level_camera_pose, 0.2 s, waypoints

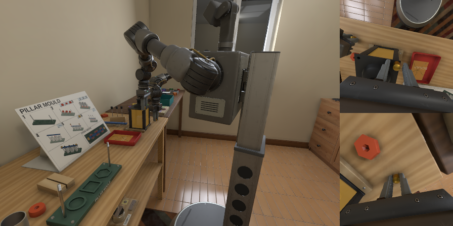R -99 453 1270, 0 100 0, 56 0 83, 19. L -158 304 1072, 0 100 0, -23 0 -97, 34. Base. Camera 1267, 1 30 95, 100 -2 0
R475613568500600500556500583019 L461576518500600500477500403034 B500500500

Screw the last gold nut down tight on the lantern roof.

R475613568500600500556500583000
